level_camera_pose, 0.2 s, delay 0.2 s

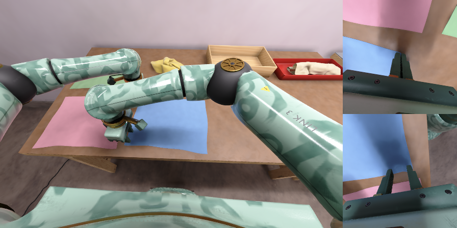R -166 447 189, 0 100 -1, -8 -1 -100, 32. L -149 463 373, -1 100 -1, 7 1 100, 2. Base. Camera 480, 0 84 54, 100 0 0
R459612297500600499492499400032 L463616343499600499507501600002 B500500500

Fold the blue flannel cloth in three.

R458614297 L463616343499600499507501600003
